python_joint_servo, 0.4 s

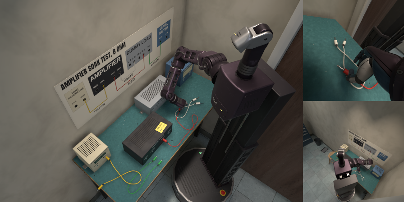R joints 0 67 -56 100 77 -75 -118, 117 -336 54, -14 -22 -97, -85 53 0, 12, tips 14 22 91, 14 57 91, 5 36 62, -8 33 56, -18 33 50. Torso joints 871. Base. Camera 607 447 1234, -21 -59 -78, -94 35 -2
arm.servo_j([-0.007, 1.163, -0.979, 1.737, 1.337, -1.304, -2.067])
arm.gripper.move(0.012)
arm.move_thumb(0.014, 0.022, 0.091)
arm.move_index(0.014, 0.057, 0.091)
arm.move_middle(0.005, 0.036, 0.062)
arm.move_ring(-0.008, 0.033, 0.056)
arm.move_little(-0.018, 0.033, 0.050)
torso.move(0.871)
base.move(0.000, 0.000, 0.000)

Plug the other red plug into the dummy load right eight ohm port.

arm.servo_j([0.006, 1.134, -0.988, 1.709, 1.316, -1.327, -2.050])
arm.gripper.move(0.013)
arm.move_thumb(0.013, 0.021, 0.091)
arm.move_index(0.014, 0.058, 0.091)
arm.move_middle(0.005, 0.037, 0.063)
arm.move_little(-0.017, 0.033, 0.049)
